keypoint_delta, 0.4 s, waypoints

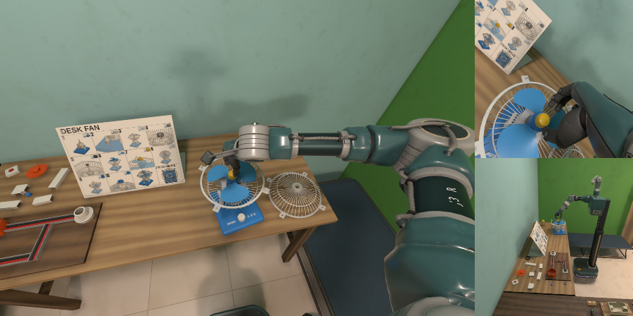R -17 486 384, -1 100 -1, -35 0 94, 36, tips 15 21 124, 24 73 126, 6 72 125, -10 40 66, -21 39 60. Base. Camera 725, 0 75 66, 100 0 0

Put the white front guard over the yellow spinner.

R499501499498499504501499495t500500500i500500500m500500500r499500500l500500500 B500500500
